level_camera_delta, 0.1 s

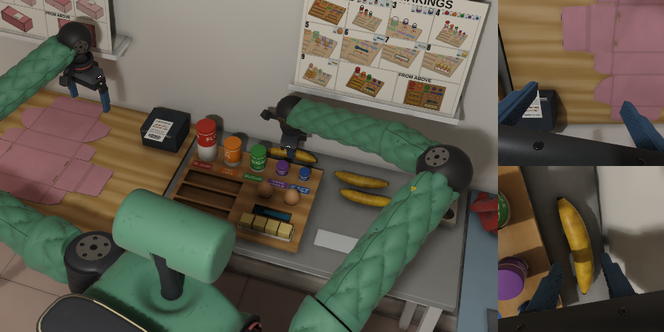R 141 1295 1294, 9 95 29, 25 -30 92, 50. L -446 1116 1298, 0 100 0, -85 0 52, 110. Camera 1359, 0 73 68, 100 -1 0

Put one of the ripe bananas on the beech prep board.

R498502503500502501500 L500500500
